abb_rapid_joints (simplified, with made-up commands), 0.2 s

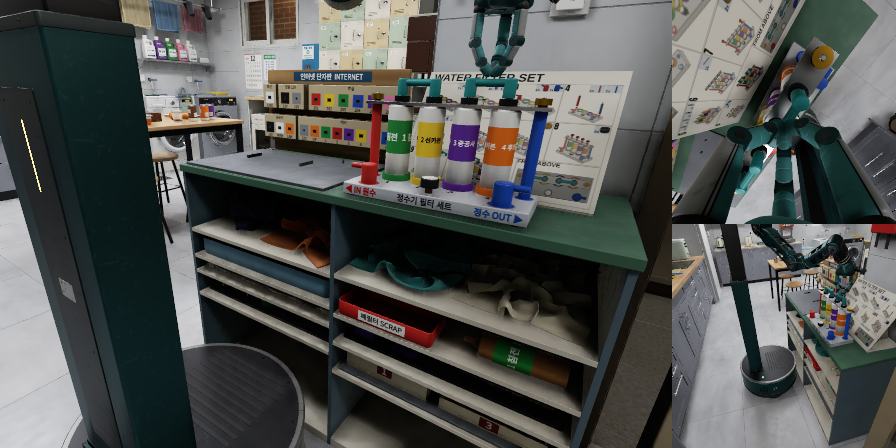R joints 62 51 68 35 -97 129, 403 -470 1023, 0 0 -100, -100 0 0, 0, tips 0 -8 153, 7 4 153, -6 4 154. Torso joints 705. Base. Camera -370 -635 983, 79 51 -35, 55 -83 2
MoveAbsJ [61.7,51.4,68.4,34.6,-96.8,129.5], v10, fine, tool0;
g_MoveTo 0.0;
Set_thumb [0.0,-7.9,152.9];
Set_index [7.0,4.0,153.0];
Set_middle [-6.3,3.7,153.6];
Set_torso [705.1];
Set_base [0.0,0.0,0.0];

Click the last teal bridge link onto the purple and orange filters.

MoveAbsJ [61.8,51.3,66.9,34.8,-95.9,128.9], v30, fine, tool0;
Set_thumb [0.0,-3.2,150.3];
Set_index [1.2,0.2,149.6];
Set_middle [-0.1,0.1,150.4];
